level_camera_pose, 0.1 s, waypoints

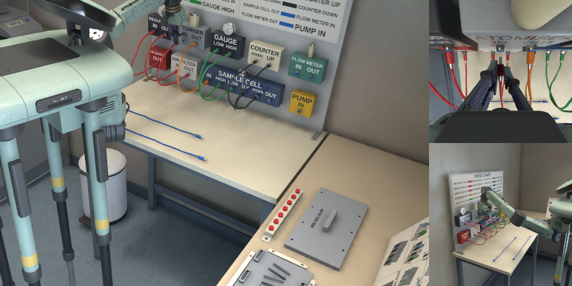R -102 712 1893, 15 96 25, 86 0 -51, 11. Base. Camera 984, 4 54 84, 100 -8 0
R475678723515596525586500449011 B500500500

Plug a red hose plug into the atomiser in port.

R475678724515596525585500448000
